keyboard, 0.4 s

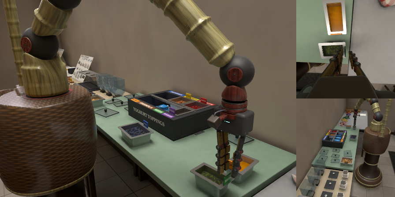R 220 385 560, 1 100 0, 63 0 -78, 23. Base. Camera 491, -1 29 96, 100 3 0

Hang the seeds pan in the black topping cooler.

> d1 f25
